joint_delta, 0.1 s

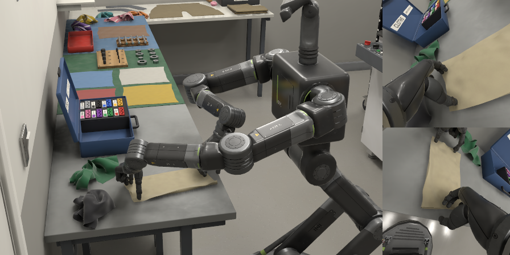R joints 75 14 -92 119 48 -105 116, 344 12 869, -16 4 -99, 95 -25 -17, 32, tips 15 23 124, 24 70 125, 6 70 125, -10 41 66, -21 39 60. L joints 78 15 -79 43 107 -60 -57, 626 61 866, 1 -2 -100, -26 96 -2, 82, tips 15 2 125, 23 -95 126, 6 -95 125, -10 -40 66, -22 -39 59. Torso joints 290. Base. Camera 713 1536 1808, -17 -88 -44, -98 20 -1

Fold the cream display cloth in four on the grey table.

R514470490474521494543501t500499500i500501501m500501500r500500499l500500500 L506452514415519459416498t500498500i500500500m500499500r500500500l500500500 T499 B500500500
